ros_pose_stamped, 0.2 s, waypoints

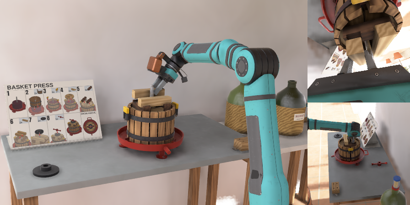R 783 -5 260, 9 65 -76, -99 14 0, 33. Base. Camera -639 972 660, 80 -55 -26, -56 -83 4
pose: {position: {x: 0.7829, y: -0.0054, z: 0.2599}, orientation: {x: -0.615, y: 0.707, z: 0.229, w: 0.264}}
gripper: {position: 0.0334}
base: {forward: 0.0000, left: 0.0000, turn_left: 0.000}

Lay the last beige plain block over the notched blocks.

pose: {position: {x: 0.7820, y: -0.0058, z: 0.2427}, orientation: {x: -0.615, y: 0.707, z: 0.230, w: 0.264}}
gripper: {position: 0.0235}
base: {forward: 0.0001, left: -0.0003, turn_left: 0.001}
